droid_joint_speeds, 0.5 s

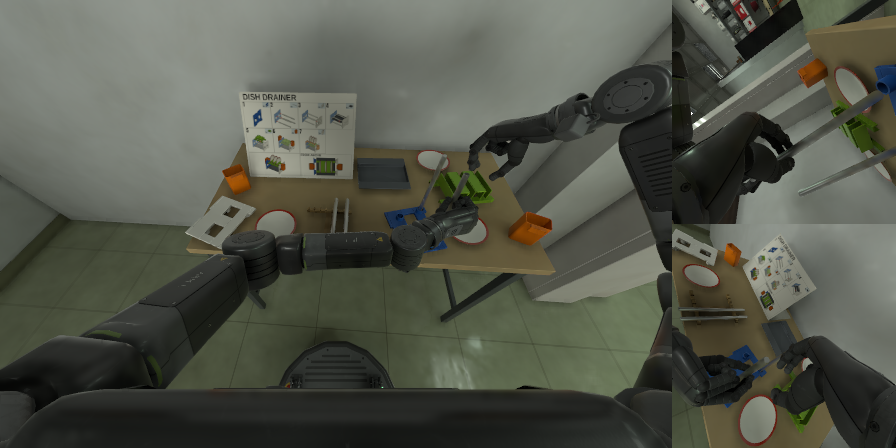R joints 53 60 -24 101 81 -86 -8, 480 -339 293, 0 0 -100, 82 58 0, 30, tips 15 25 124, 24 69 125, 7 70 125, -10 40 66, -21 39 60. L joints 56 -7 -87 82 -26 -35 -4, 462 -300 204, 95 -29 -11, 29 96 -3, 7, tips 15 -36 124, 24 -58 125, 6 -58 125, -10 -43 56, -22 -42 51. Torso joints 306. Base. Head 0 52. Camera 82 -4 628, 59 0 -81, 0 -100 0

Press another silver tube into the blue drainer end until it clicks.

[0.00, 0.00, 0.00, 0.00, 0.00, 0.00, 0.00, 0.68, 0.000, 0.000, 0.000, 0.000, 0.000, 0.000, 0.000, 0.000, 0.000, 0.000, 0.000, 0.000, 0.000, 0.000, 0.000, -0.11, -0.10, 0.02, -0.18, -0.36, 0.12, 0.10, 1.00, 0.000, 0.000, 0.000, 0.000, 0.000, 0.000, 0.000, 0.000, 0.000, 0.000, 0.000, 0.000, 0.000, 0.000, 0.000, 0.000, 0.000, 0.000, 0.000, 0.00, 0.00]
